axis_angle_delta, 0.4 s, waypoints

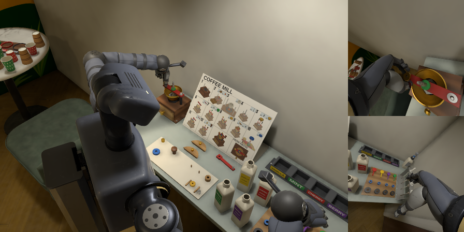R 440 -329 1140, 0 0 -100, 100 0 0, 96, tips 15 -12 123, 21 106 124, 4 106 125, -13 107 122, -28 104 102. L 440 634 968, 1 -1 -100, -35 -94 0, 28, tips 15 -25 124, 24 -68 126, 6 -69 125, -10 -40 66, -22 -39 59. Base. Camera -23 -544 1939, 28 66 -70, 91 -41 -1

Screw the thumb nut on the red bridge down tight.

right position: 0.0 0.0 0.0
left position: 0.1 0.1 0.0; rotation: 0.01 0.01 1.00 49.8; gripper: 2.8; thumb: 0.0 -0.1 0.1; index: 0.0 0.0 0.0; middle: 0.0 0.0 0.0; ring: 0.0 0.0 0.0; little: 0.0 0.0 0.0
base: 0.0 0.0 0.0
